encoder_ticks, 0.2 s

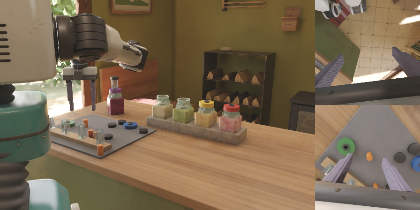R joints 70 38 -66 77 -108 98 53, 547 -271 90, -1 -1 -100, -33 -95 1, 78. L joints -28 134 53 127 129 -79 63, 316 197 289, 0 0 -100, 0 100 0, 128. Torso joints 383. Base. Camera -701 -144 439, 91 -33 -27, -34 -94 0
2843,2485,1300,2921,820,3160,2649,78,1729,3568,2650,3492,3518,1145,2765,128,383,0,0,2048

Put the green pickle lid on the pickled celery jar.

2852,2399,1275,2842,802,3129,2564,78,1729,3567,2649,3492,3518,1145,2764,128,383,0,0,2048
